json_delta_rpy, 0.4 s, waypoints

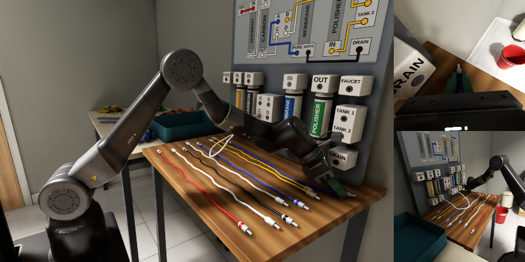R 734 -342 816, 42 -54 -73, -79 -61 0, 12. Base. Camera 95 -628 1171, 47 83 -29, 87 -50 -1

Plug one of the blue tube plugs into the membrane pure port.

{"arm": {"position": {"x": -38.6, "y": 15.4, "z": 68.4}, "rotation": {"roll": 0.7, "pitch": 0.9, "yaw": 1.6}, "grip": 0.00}}
